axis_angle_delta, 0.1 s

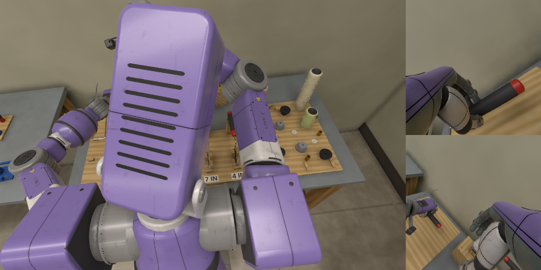R 567 79 415, 0 0 -100, 95 31 0, 57, tips 15 11 124, 23 82 125, 6 83 126, -10 40 66. L 709 302 109, 34 4 -94, -94 -3 -34, 19, tips 15 -28 124, 25 -62 125, 7 -63 125, -10 -42 57. Base. Camera -21 -78 861, 55 -1 -84, -10 -99 -6

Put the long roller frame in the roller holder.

right position: 0.0 0.1 0.1; rotation: -0.39 -0.42 -0.82 0.5; thumb: 0.0 0.0 0.0; index: 0.0 0.0 0.0; middle: 0.0 0.0 0.0; ring: 0.0 0.0 0.0
left position: -0.9 -2.6 3.8; rotation: 0.14 -0.98 0.12 12.3; gripper: 0.4; thumb: 0.3 -2.9 -1.1; index: -0.3 1.5 -0.5; middle: -0.1 1.4 -0.7; ring: 0.0 0.0 0.0
base: 0.0 0.0 0.0
